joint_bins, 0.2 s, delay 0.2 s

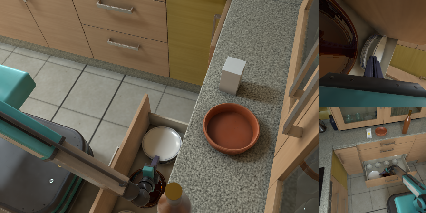R joints -1 49 293 64 -75 -44, 634 240 72, -10 87 -49, -14 47 87, 2. Torso joints 376. Camera 925 -249 1457, -24 48 -84, 93 36 -6

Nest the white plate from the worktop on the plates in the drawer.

127 128 129 128 129 128 0 128
